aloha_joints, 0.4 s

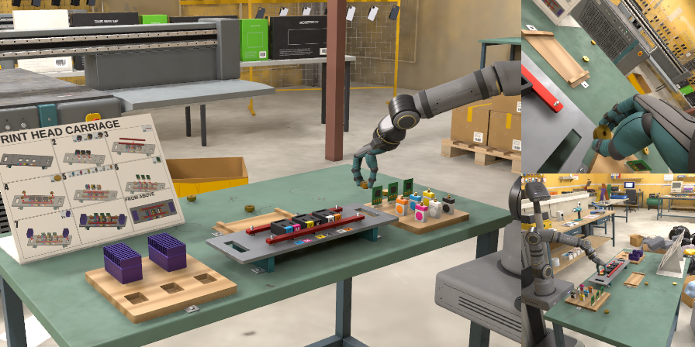R joints -94 -14 -58 120 -48 45 62, 425 163 934, 0 0 -100, 100 0 0, 19, tips 12 23 104, 19 54 106, 5 55 105. Torso joints 428. Base. Camera -735 1276 1390, 79 -55 -26, -57 -82 -1
[-1.637, -0.253, -1.004, 2.100, -0.840, 0.779, 1.083, 0.23, 0.012, 0.023, 0.104, 0.019, 0.054, 0.106, 0.005, 0.055, 0.105, 0.428, 0.000, 0.000, 0.000]

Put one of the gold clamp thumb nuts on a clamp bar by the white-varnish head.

[-1.680, 0.171, -1.051, 1.920, -0.391, 0.652, 0.925, 0.05, 0.014, 0.038, 0.100, 0.019, 0.046, 0.104, 0.005, 0.049, 0.103, 0.428, 0.000, 0.000, 0.000]
